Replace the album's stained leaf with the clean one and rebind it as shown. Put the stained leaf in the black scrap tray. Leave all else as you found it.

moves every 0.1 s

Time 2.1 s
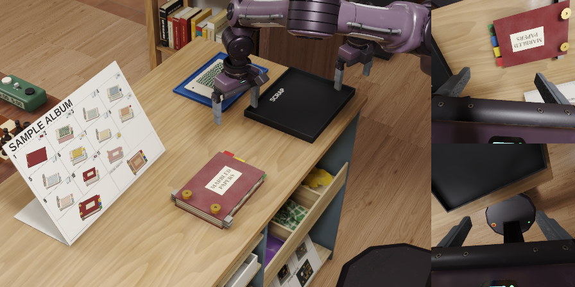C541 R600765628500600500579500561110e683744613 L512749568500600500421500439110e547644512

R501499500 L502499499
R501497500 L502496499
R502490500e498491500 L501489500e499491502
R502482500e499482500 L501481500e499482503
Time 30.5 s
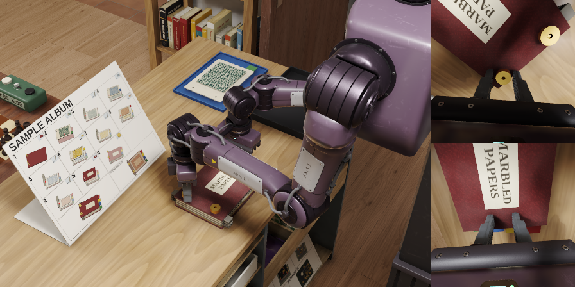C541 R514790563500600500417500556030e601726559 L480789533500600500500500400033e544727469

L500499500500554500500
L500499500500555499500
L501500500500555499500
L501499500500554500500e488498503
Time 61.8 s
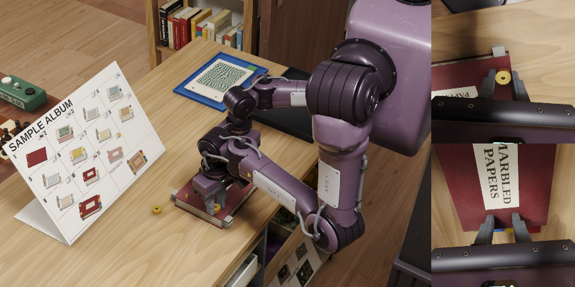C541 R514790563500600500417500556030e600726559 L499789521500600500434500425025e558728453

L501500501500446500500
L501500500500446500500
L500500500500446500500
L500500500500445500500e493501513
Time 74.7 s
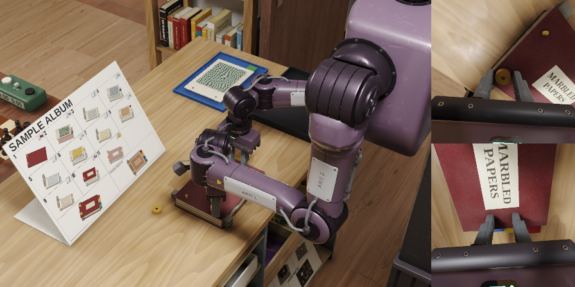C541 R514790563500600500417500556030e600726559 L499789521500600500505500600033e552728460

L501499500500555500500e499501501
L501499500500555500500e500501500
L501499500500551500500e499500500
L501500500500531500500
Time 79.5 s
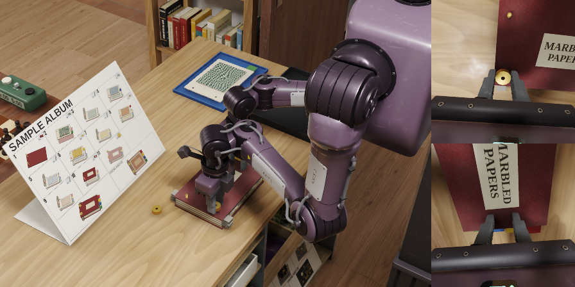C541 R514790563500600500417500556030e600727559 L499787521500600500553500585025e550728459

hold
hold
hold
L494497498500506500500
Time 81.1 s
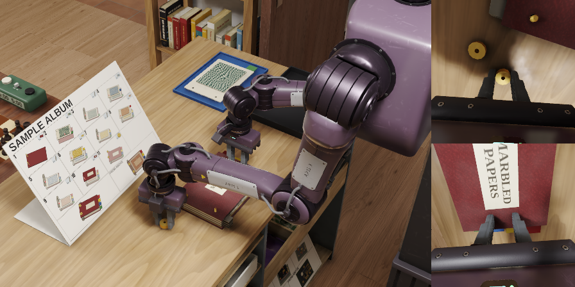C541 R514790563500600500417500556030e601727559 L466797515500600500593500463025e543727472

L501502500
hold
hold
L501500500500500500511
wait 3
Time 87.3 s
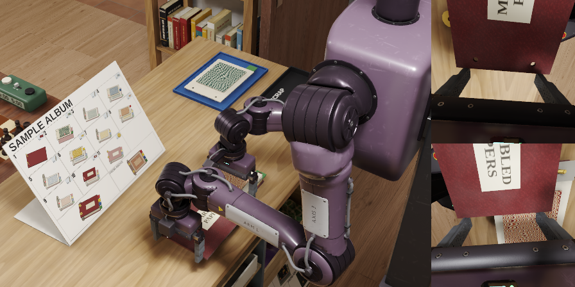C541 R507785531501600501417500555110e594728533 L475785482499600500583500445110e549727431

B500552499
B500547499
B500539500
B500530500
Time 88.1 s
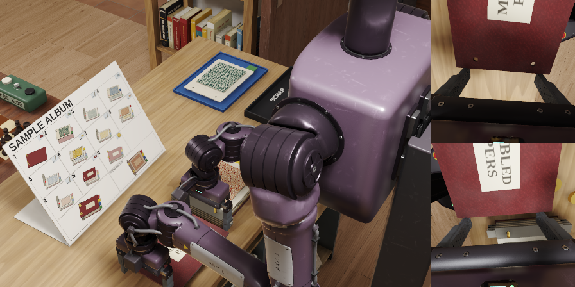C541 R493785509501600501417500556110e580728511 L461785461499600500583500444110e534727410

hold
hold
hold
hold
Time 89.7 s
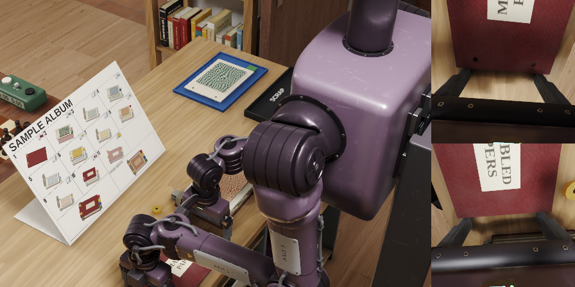C541 R493800510501600501417500555110e578727520 L461800462499600500583501445110e536727416

hold
R502498501 L501498498500500499500
R504493504 L499496495
R505482506 L498489494
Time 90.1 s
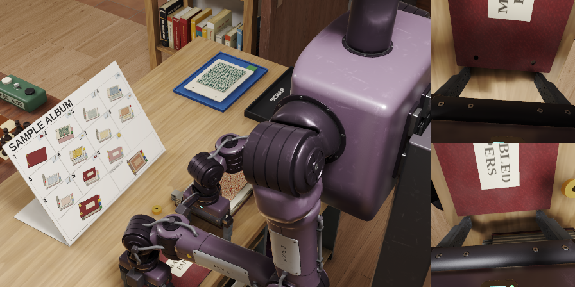C541 R494798511500600500417500555110e579728519 L460799461500600500583500445110e536728416

R504473504500500500460 L500482496
R503470504500500500460 L500474497
R504474508500500500460 L498470498500500500460
R505483519 L493472501500498500460
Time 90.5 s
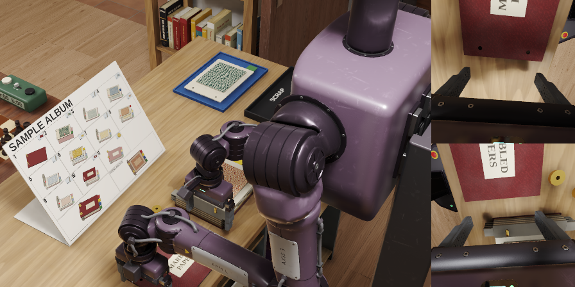C541 R495787513500600500417500555099e582728512 L460789459500600500583500445110e535727412

R507493531500500500460 L488478503500493500460
R509499542500500500461 L488485504500481500500
R510500548 L491491504500468500500
R511499551 L494494503500461500460
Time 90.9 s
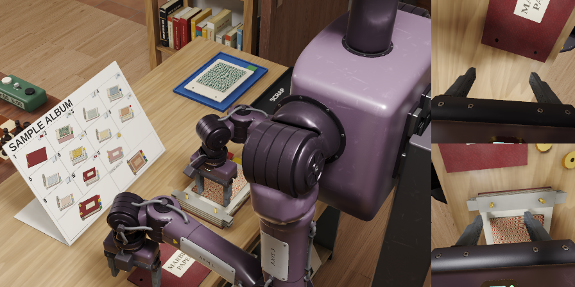C541 R498785530500600500417500555066e582728512 L454782461500600500595500470084e529728413

R512499550 L495494501500459500460
R512499550 L496495501500458500465
R511499551 L496496501500458500500
R511500551 L496496501500459500500
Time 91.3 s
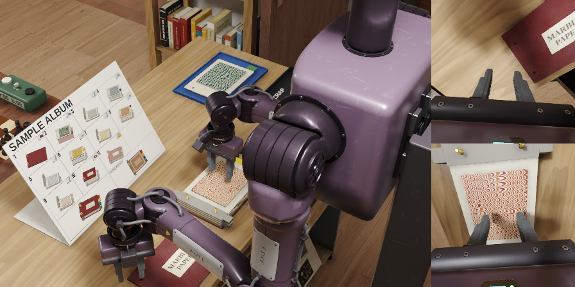C541 R502785553500600499417500555045e579728516 L452780461500600500594500533035e522728413

R510499550 L496496501500461500500
R509499545 L497496501500467500500
R509500538 L499497501500473500500
R507502527 L499498499499480500500
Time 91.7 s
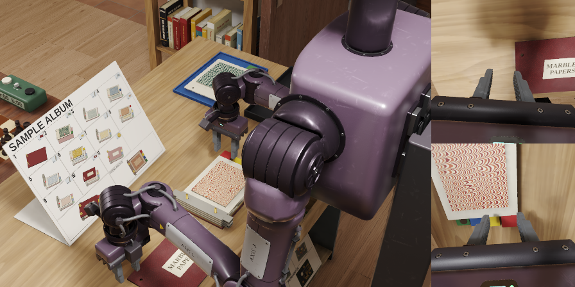C541 R506786573500600499417500555045e575726524 L450779462500600500565500576035e517728413

R505504516 L499499499499487500500
R502502507 L500499500500494500500
hold
L501499499
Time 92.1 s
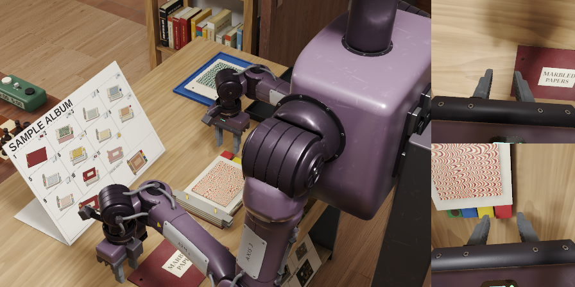C541 R507787577500600500417500555045e575726528 L450779462500600500556500583035e515727412

hold
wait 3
L500500498
hold
hold
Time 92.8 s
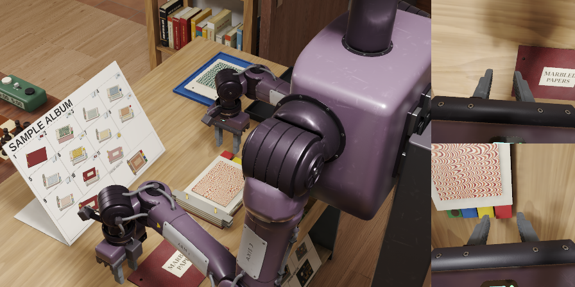C541 R507787577500600500417500555045e575726528 L450779462500600500556500583035e515727412

L501499500
hold
R501503500
R501510500
R500514501
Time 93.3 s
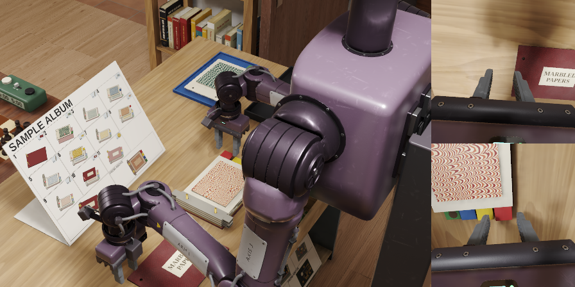C541 R507790577500600500417500555045e576725529 L450779462500600500556500583035e515727413

R500514500
R501509500
hold
R501500499
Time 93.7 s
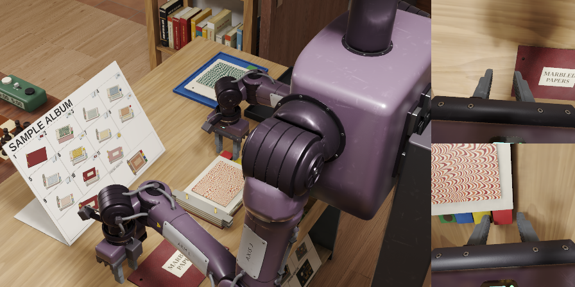C541 R507793578500600500417500555045e578725532 L450779462500600500556500583035e515727413

R500499498500500500460
R501499499500500500460
R500499499500500500460
hold
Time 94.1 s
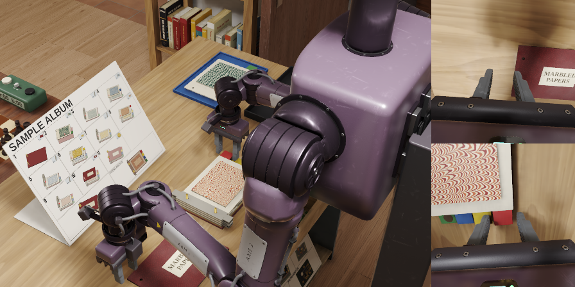C541 R507793578500600500417500555040e578725532 L450779462500600500556500583035e515727412

hold
R501499500500500500468
hold
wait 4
R501494499
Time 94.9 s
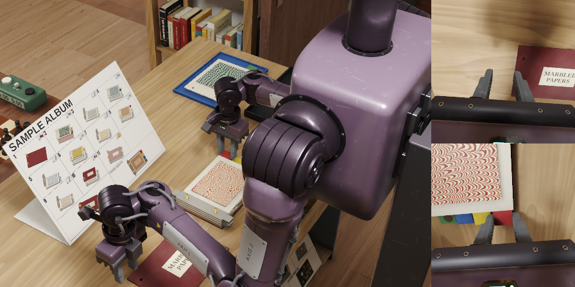C541 R507793578500600500417500555031e578725532 L450779462500600500556500583035e515727412

R501488499
R501483499
R501481499
R501483499
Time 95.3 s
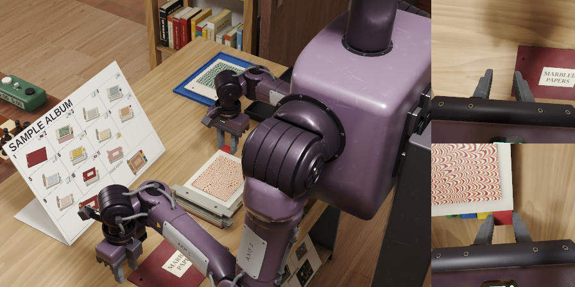C541 R507787578500600500417500555031e575726528 L450779462500600500556500583035e515727412

R501488500
R501494500
hold
hold
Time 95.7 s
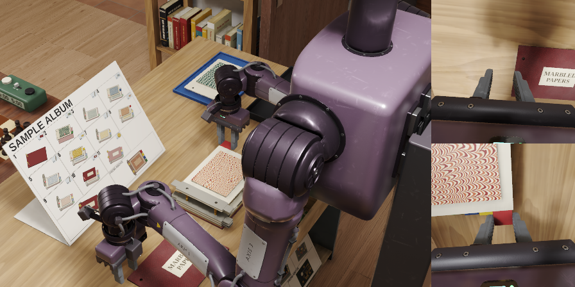C541 R507784578500600500417500555031e574726526 L450779462500600500556500583035e515727412

hold
R500498499
R500498498
hold
hold
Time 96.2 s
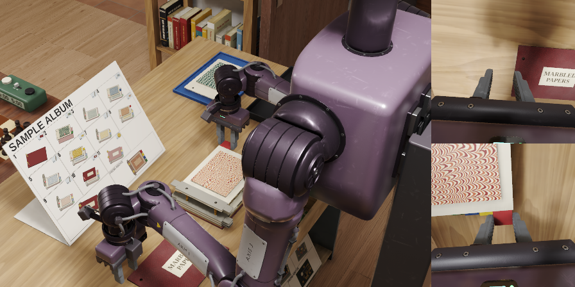C541 R507784578500600500417500555031e574726526 L450779462500600500556500583035e515727412

hold
R497499491
R493499482
R490499474
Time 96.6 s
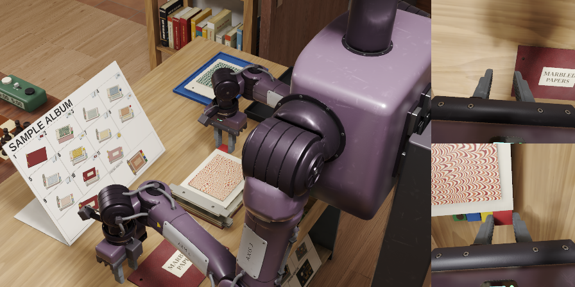C541 R505784574500600500417500556031e574726525 L450779462500600500556500583035e515727412

R489500469
R487500466
R487500466
R487500466
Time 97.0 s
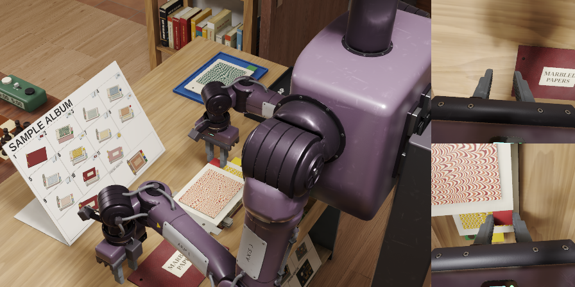C541 R499784558500600500417500556031e575727520 L450779462500600500556500583035e515727412

R487499467
R487499466
R487500466
R487500466
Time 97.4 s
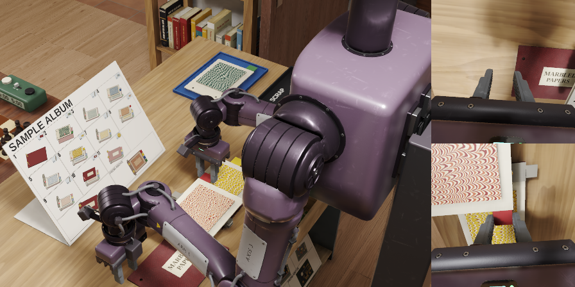C541 R493784545500600500417500556031e575727518 L450779462500600500556500583035e515727413

R487500467
R487499467
R487499467
R487500467
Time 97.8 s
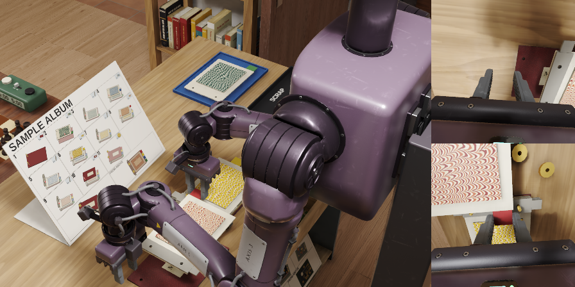C541 R487785529500600500417500556031e573727516 L450779462500600500556500583035e515727413

R487501467
R489508472
R492516478
R497522488
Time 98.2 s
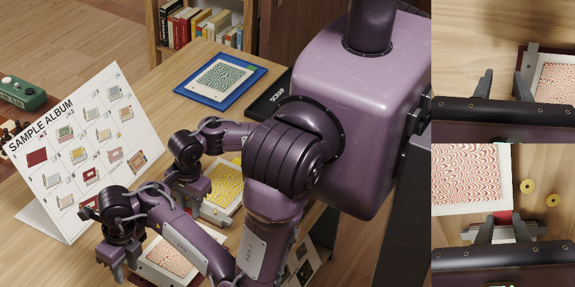C541 R482790517501600500417500556031e569726517 L450779462500600500556500583035e515727413

R500524496
R501522500
R502516501
R502508500
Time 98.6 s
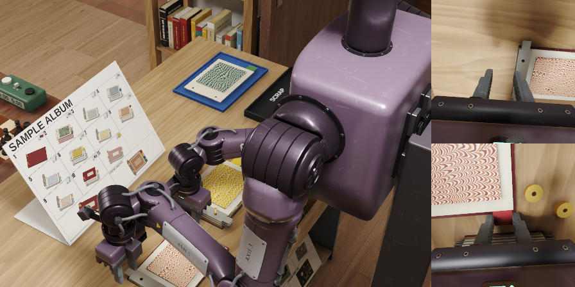C541 R482798517500600500417500555031e568725521 L450779462500600500556500583035e515727413

hold
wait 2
R501501500500500500514
hold
hold
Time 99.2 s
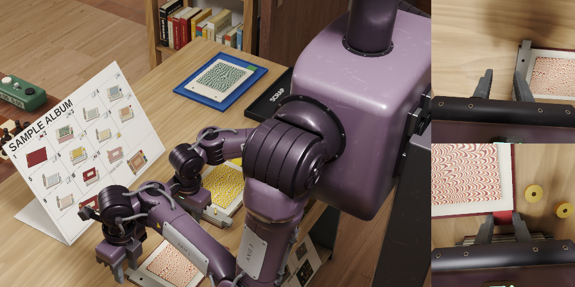C541 R482798517500600500417500556031e568725521 L450779462500600500556500583035e515727413

hold
hold
hold
R502500500
R502492500
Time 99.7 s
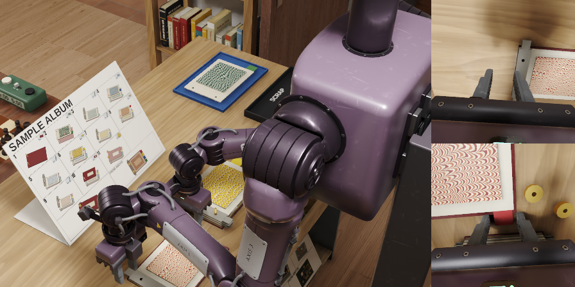C541 R482798517500600500417500556045e568725521 L450779462500600500556500583035e515727413

R501482500
R501472500
R504469502
R508477511
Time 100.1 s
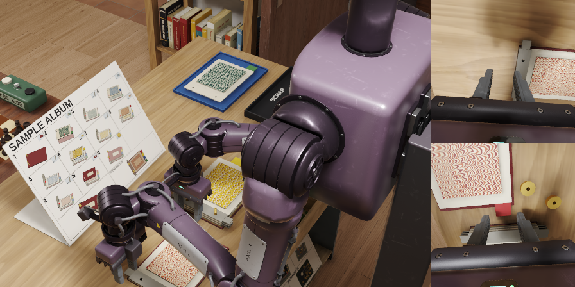C541 R482788517500600500417500556045e570726517 L450779462500600500556500583035e515727412

R514489521
R520496532
R525499540
R528499544
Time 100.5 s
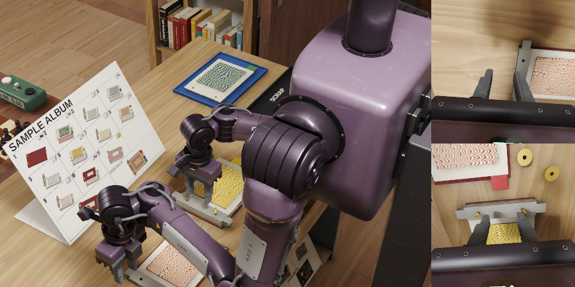C541 R488785528500600500417500556045e575727515 L450779462500600500556500583035e515727413

R529499546
R529500546
R528500546
R528500545
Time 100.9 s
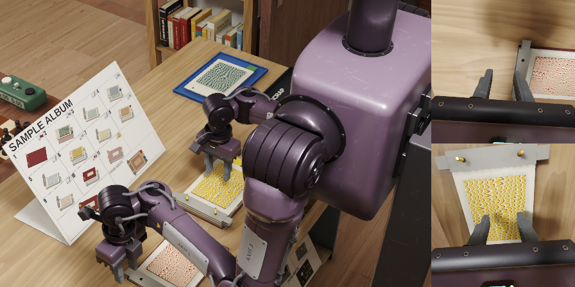C541 R502785551500600500417500556045e579728516 L450779462500600500556500583035e515727413

R528499545
R526500541
R522502534
R515506522
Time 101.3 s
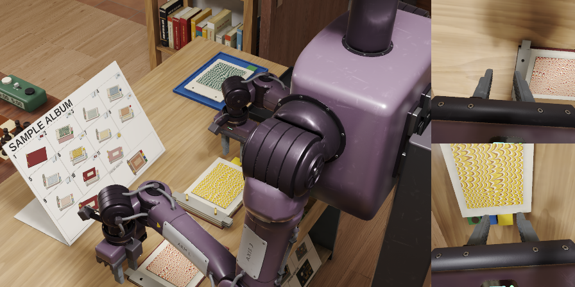C541 R512786569500600500417500555045e580728518 L450779462500600500556500583035e515727413

R508509512
R503506504
hold
hold
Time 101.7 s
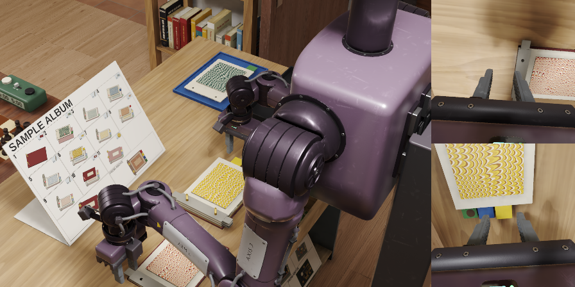C541 R514789572500600500417500556045e581727521 L450779462500600500556500583035e515727413

R501499499
R501501500
R501507501
R500513501
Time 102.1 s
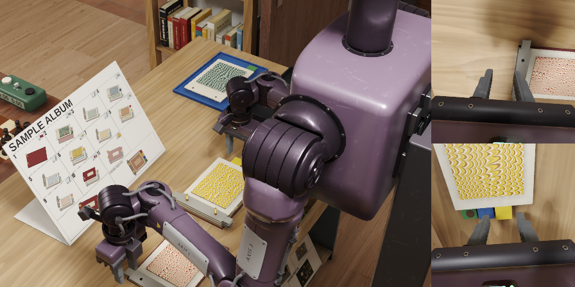C541 R514789572500600500417500556045e582727523 L450779462500600500556500583035e515727413

R500514501
R500512500
hold
R501501499
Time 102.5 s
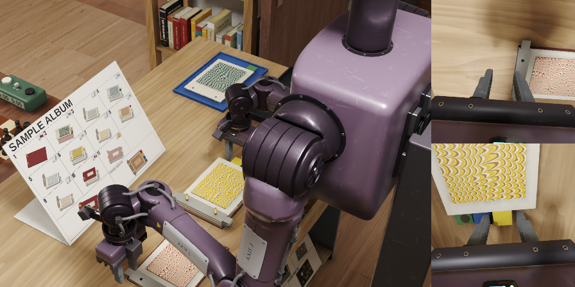C541 R514795573500600500417500556045e584727526 L450779462500600500556500583035e515727413

hold
R501500499500500500460
R501499499500500500460
R501499500500500500460
R501499500500500500460
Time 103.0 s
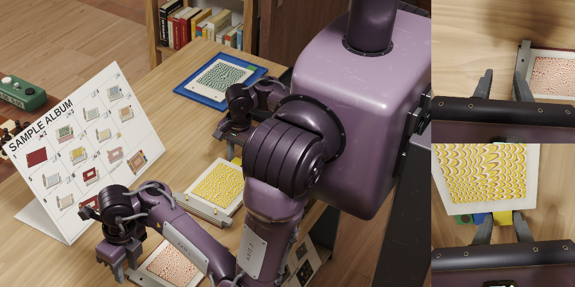C541 R514795573500600500417500556032e584727526 L450779462500600500556500583035e515727413

R500499499500500500468
hold
hold
hold
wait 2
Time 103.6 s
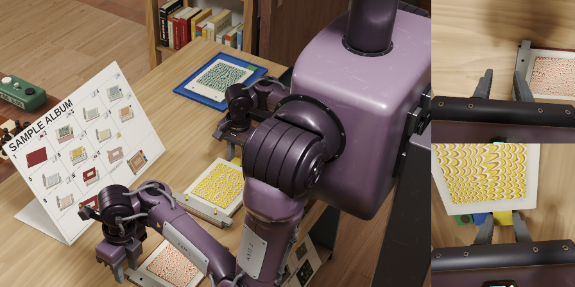C541 R514795572500600500417500556031e584727526 L450779462500600500556500583035e515727413

R501493500
R501486500
R501480499
R500477499
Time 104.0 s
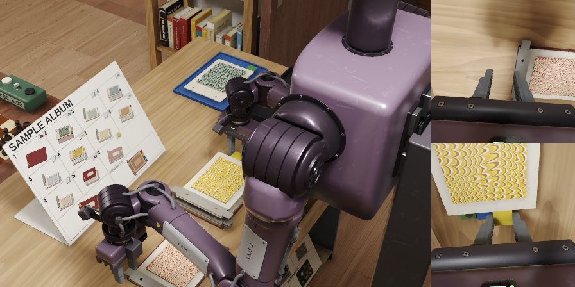C541 R514789573500600500417500555031e582727523 L450779462500600500556500583035e515727413

R500480499
R501486499
R501493499
hold
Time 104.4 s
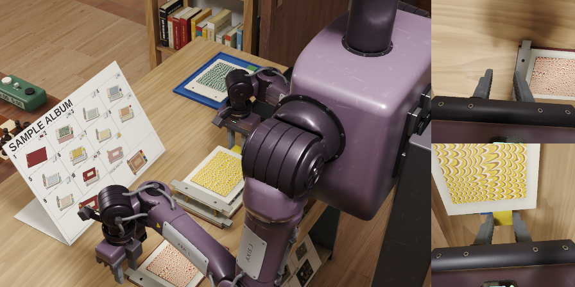C541 R514784573500600500417500556031e578727519 L450779462500600500556500583035e515727413

hold
hold
hold
R498499491
R494499483
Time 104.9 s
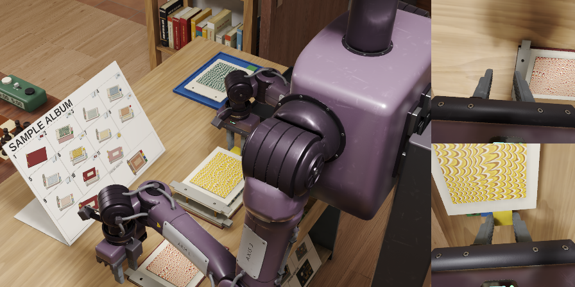C541 R513784570500600500417500556031e578727518 L450779462500600500556500583035e515727413

R491499475
R488499470
R487500467
R488500467
